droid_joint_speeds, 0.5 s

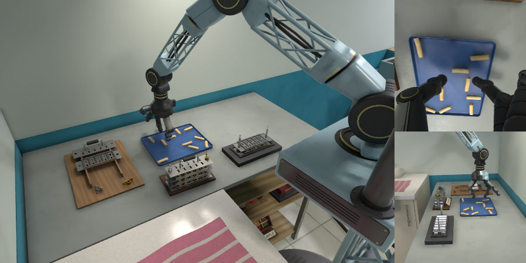R joints -23 55 -3 86 3 40 24, 767 266 890, -1 -1 -100, 100 -9 0, 57, tips 0 -42 175, 30 124 157, 0 38 178, -30 124 158. Torso joints 608. Base. Camera -162 745 1590, 67 -49 -56, -58 -82 1

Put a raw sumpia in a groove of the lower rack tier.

[0.00, 0.06, 0.00, -0.03, 0.00, -0.03, 0.00, 0.62, 0.000, 0.000, 0.000, 0.000, 0.000, 0.000, 0.000, 0.000, 0.000, 0.000, 0.000, 0.000, 0.000, 0.000, 0.000, 0.000]
